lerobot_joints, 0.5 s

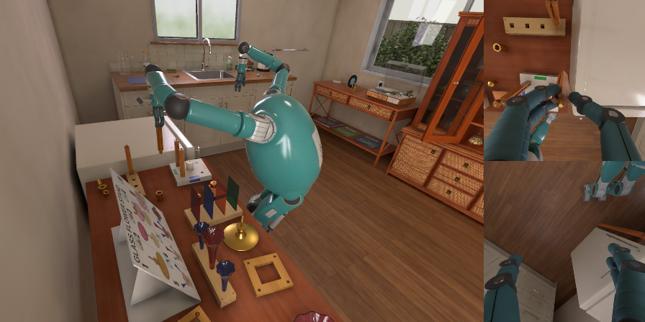R joints 101 119 -45 115 123 -111 -58, 324 -415 330, 0 0 -100, 0 100 0, 126, tips 0 -75 146, 12 74 147, -12 74 147. L joints 124 65 -77 84 -74 100 2, 556 210 258, 0 1 -100, 70 -71 -1, 14, tips 0 16 145, 12 -15 146, -12 -15 146. Torso joints 405. Base. Camera -101 1186 737, 20 -84 -51, -96 -27 8
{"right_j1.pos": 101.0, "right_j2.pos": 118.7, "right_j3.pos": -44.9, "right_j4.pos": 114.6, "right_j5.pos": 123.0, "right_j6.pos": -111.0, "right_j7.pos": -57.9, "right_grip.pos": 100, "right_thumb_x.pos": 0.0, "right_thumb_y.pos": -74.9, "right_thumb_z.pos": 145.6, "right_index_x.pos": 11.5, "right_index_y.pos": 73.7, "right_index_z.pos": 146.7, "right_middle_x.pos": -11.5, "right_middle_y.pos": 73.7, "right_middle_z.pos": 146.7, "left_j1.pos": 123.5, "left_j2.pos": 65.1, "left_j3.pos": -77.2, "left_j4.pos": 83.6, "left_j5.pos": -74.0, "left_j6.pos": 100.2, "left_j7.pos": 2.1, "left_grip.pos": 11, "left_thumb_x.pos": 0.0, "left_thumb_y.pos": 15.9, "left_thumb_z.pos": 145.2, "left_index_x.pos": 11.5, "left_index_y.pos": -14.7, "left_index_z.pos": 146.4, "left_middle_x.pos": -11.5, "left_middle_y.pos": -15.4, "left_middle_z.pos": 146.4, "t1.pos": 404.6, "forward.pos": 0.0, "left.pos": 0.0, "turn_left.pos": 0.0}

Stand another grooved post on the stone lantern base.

{"right_j1.pos": 101.1, "right_j2.pos": 118.7, "right_j3.pos": -44.8, "right_j4.pos": 114.6, "right_j5.pos": 123.0, "right_j6.pos": -111.1, "right_j7.pos": -57.8, "right_grip.pos": 100, "right_thumb_x.pos": 0.0, "right_thumb_y.pos": -74.9, "right_thumb_z.pos": 145.6, "right_index_x.pos": 11.5, "right_index_y.pos": 73.6, "right_index_z.pos": 146.8, "right_middle_x.pos": -11.5, "right_middle_y.pos": 73.6, "right_middle_z.pos": 146.8, "left_j1.pos": 125.1, "left_j2.pos": 65.3, "left_j3.pos": -73.0, "left_j4.pos": 106.8, "left_j5.pos": -68.4, "left_j6.pos": 97.6, "left_j7.pos": -3.7, "left_grip.pos": 0, "left_thumb_x.pos": 0.0, "left_thumb_y.pos": 3.4, "left_thumb_z.pos": 140.0, "left_index_x.pos": 11.5, "left_index_y.pos": -5.1, "left_index_z.pos": 143.2, "left_middle_x.pos": -11.5, "left_middle_y.pos": -5.7, "left_middle_z.pos": 143.2, "t1.pos": 404.1, "forward.pos": -0.1, "left.pos": 0.1, "turn_left.pos": 0.0}
